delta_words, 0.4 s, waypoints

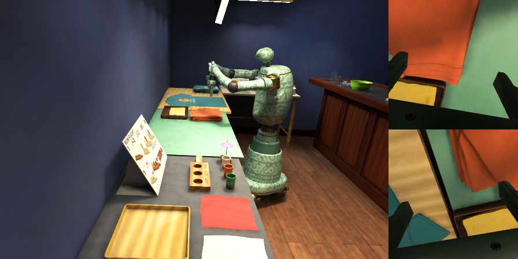R 165 447 2479, -8 100 0, -3 0 -100, 110. L 164 450 2216, -6 100 0, -1 0 -100, 110. Base. Camera 691, 1 33 94, 100 -4 0

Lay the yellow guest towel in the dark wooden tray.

R left 1 L left 1 down 1 tipaway 0 B413500499
